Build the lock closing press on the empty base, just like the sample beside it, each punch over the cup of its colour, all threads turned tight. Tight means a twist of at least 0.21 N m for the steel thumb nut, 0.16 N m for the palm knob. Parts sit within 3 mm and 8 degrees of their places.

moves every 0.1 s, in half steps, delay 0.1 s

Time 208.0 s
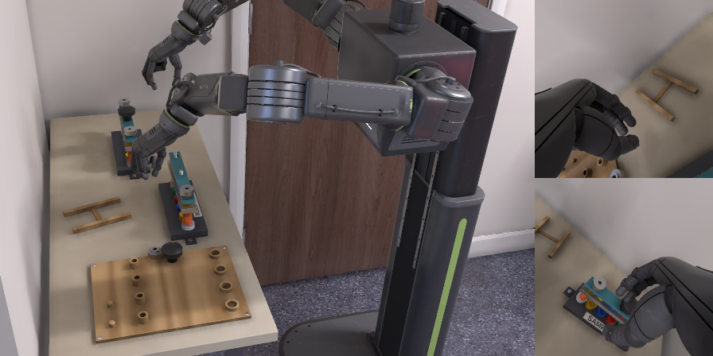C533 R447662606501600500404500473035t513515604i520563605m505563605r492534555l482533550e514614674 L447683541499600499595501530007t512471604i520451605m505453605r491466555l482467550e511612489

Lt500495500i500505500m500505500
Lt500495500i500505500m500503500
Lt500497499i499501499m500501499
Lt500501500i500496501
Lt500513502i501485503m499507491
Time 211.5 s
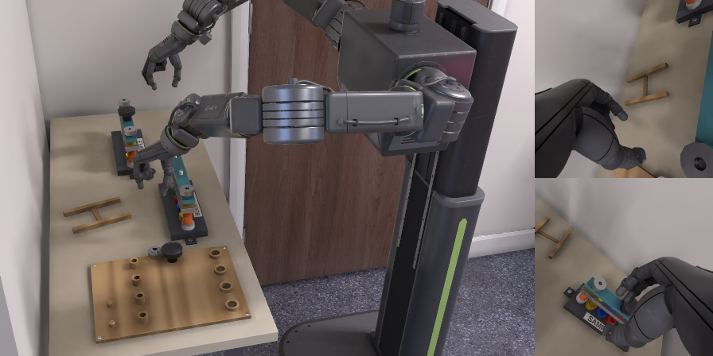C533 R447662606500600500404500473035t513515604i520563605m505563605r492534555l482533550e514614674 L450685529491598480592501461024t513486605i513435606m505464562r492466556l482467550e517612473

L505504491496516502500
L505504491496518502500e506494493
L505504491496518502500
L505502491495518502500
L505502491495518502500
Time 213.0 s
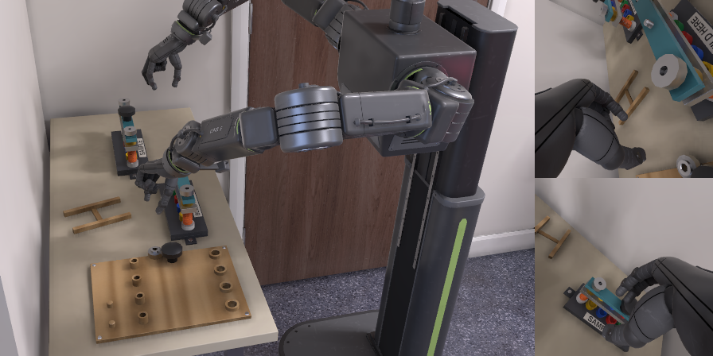C533 R447662606500600500404500473035t513515604i520563605m505563605r492534555l482533550e514614674 L452690521468592479555500417024t513486605i513435606m505464562r492466556l482467550e523611465

L512516477492548512500e513512481
L510516478495548513500e519536469
L510516478496548515500
L509514476498548516500
L511516475498548516500
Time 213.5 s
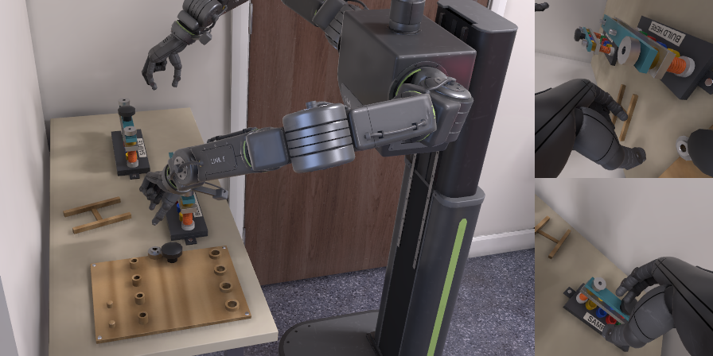C533 R447662606500600500404500473035t513515604i520563605m505563605r492534555l482533550e514614674 L453693517454588489524500403024t513486605i513435606m505464562r492466556l482467550e527616458

L510516474500548515500
L509518476500544515500
L507522477501538513500
L505524482500528511500
L505526487501518506500
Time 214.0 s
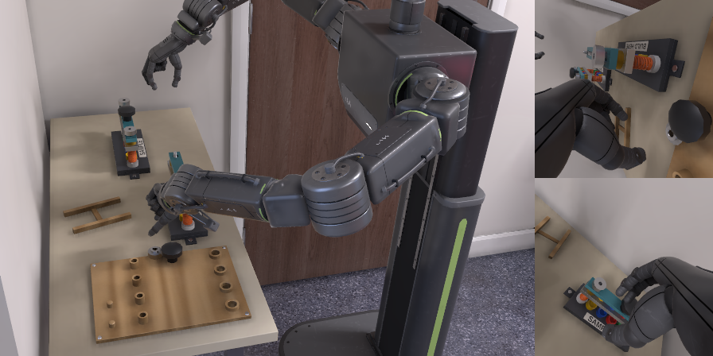C533 R447661606500600500404500473035t513515604i520563605m505563605r492534555l482533550e514614674 L454697513444583506491501400024t513486605i513435606m505464562r492466556l482467550e535636451

L504520494500510504500
L504512498
hold
hold
hold
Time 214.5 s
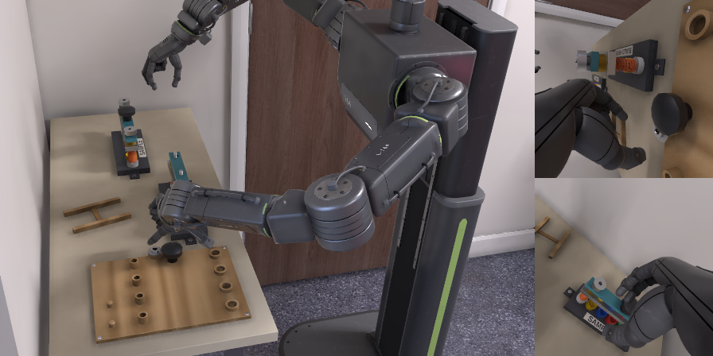C533 R447662606500600500404500473035t513515604i520563605m505563605r492534555l482533550e514614674 L454700511442581511482500402024t513486605i513435606m505464562r492466556l482467550e536642451

L502514499
L499530498e493512510
L499548498
L499554498t500497500i500504500
L502548499t500495500i500506500
L502534499t500495500i500506500
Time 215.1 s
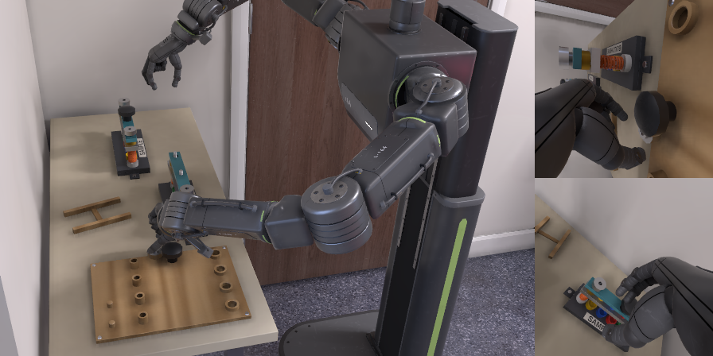C533 R447662606500600500404500473035t513515604i520563605m505563605r492534555l482533550e514614674 L454707511442581511482500402023t513486605i513436606m505464562r492466556l482467550e535645453

L504518498t500495500i500506500m500500501
Lt500495500i500506500
Lt500495500i500502500
Lt501495499i501507498m500500499l500500499
Lt501490497i501513496m500500498r500500498l500500498
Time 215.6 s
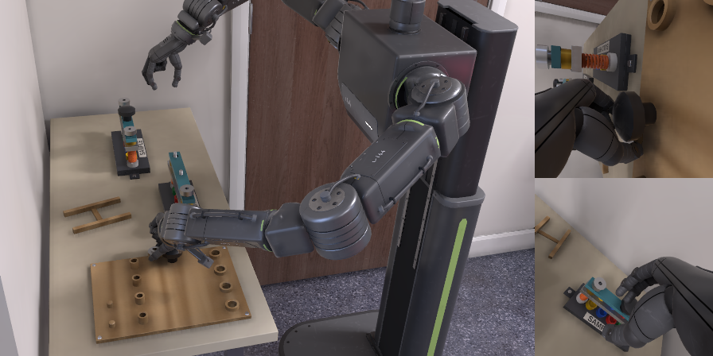C533 R447661606500600500404500473035t513515604i520563605m505563605r492534555l482533550e514614674 L454712511442581511482500402015t512480605i513442606m505464563r492466556l482467550e535648454

Lt502485496i502517495m500500497
L503498501t502485496m500500497r500500497l501500498
L503496501t502484496m500500497l501500498
L503484501m500500497r500500498
L502470499499498498500r500500498l500500498
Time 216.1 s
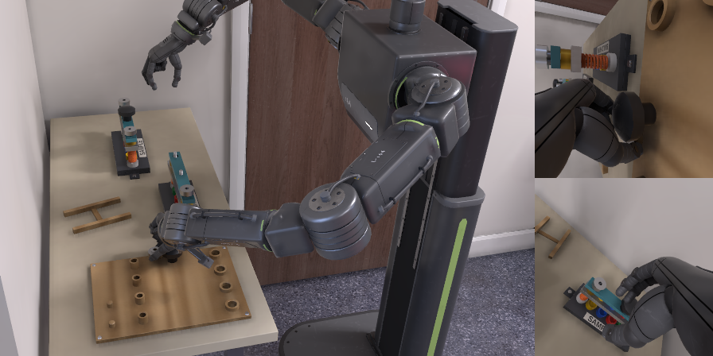C533 R447662606500600500404500473035t513515604i520563605m505563605r492534555l482533550e514614674 L454712511442581511482500402014t513480605i512444605m505464559r492466553l483467548e535648454

L501458497498496496500t501484496m500500497r500500498l500500498
L503454497498492495500
L504462494499484487500m500500498r500500498l500500498
L505472491499476478500e489450496
L503480488498470472500m500499498r500499498l500499498
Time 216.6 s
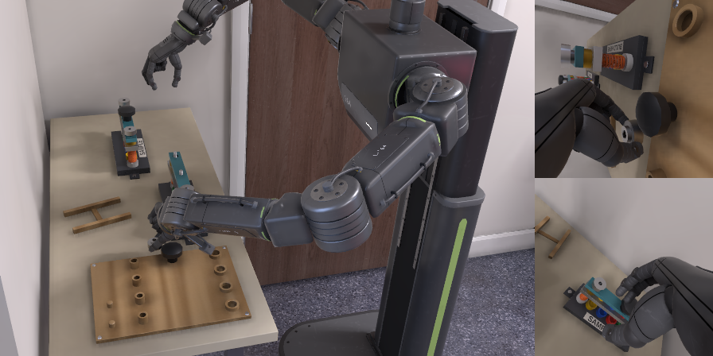C533 R447662606500600500404500473035t513515604i520563605m505563605r492534555l482533550e514614674 L454705510445583507487500401014t513480605i512444605m505463555r492466550l482467545e535642452

L504486489499466470500
L502488490501464469500
L503490488503462468500
L502492486505462467500t500484496r500499499l500499500
L502492486506462469500
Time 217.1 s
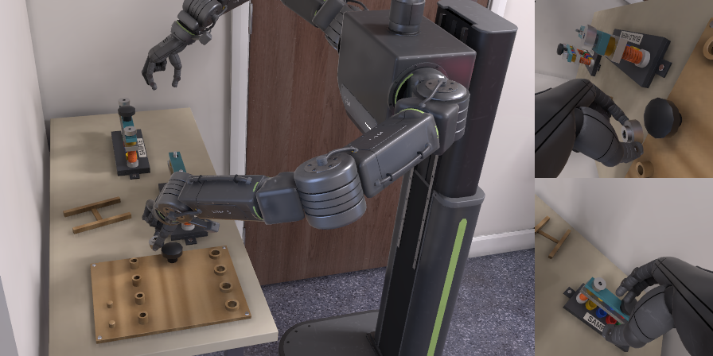C533 R447661606500600500404500473035t513515604i520563605m505563605r492534555l482533550e514614674 L455702508464593496511500401014t513480605i512444605m505463553r492465548l482466543e532633453

L503494488508464468500
L502494486508464470500
L504496485511464471500e489486509
L504494485514462472500
L504496485516462471500
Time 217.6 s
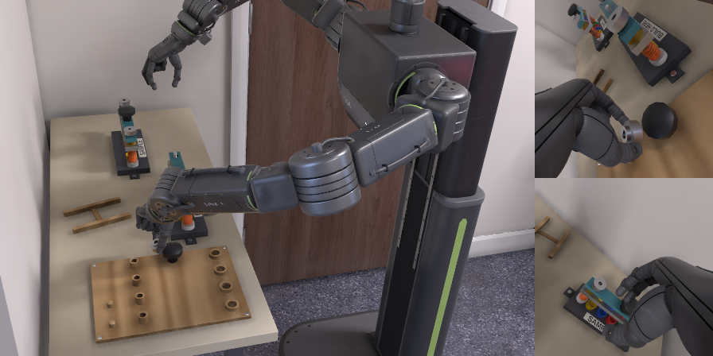C533 R447662606500600500404500473035t513515604i520563605m505563605r492534555l482533550e514614674 L456702505488599495538500407014t512480605i512444605m505463553r492464547l482465543e530629455

L504496485516462473500
L503498483517464475500
L505498482519464474500
L504500480522464475500
L505500482522462477500
